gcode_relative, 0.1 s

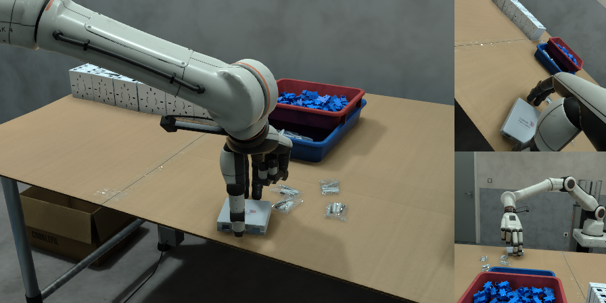R 482 -571 29, 0 -1 -100, 95 31 0, 102, tips 21 4 177, 33 127 178, 9 127 178, -14 60 84, -31 57 76. Camera -267 -973 529, 79 46 -42, 49 -87 -2

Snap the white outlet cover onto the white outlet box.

G91 G1 X0.0 Y0.0 Z0.0 A0.0 B0.0 C0.0 S105.0
M100 (thumb) 0.0 -1.7 0.0
M100 (index) 0.0 1.9 0.1
M100 (middle) 0.0 2.8 0.0
M100 (ring) 0.0 1.0 2.3
M100 (little) 1.3 -2.7 2.8
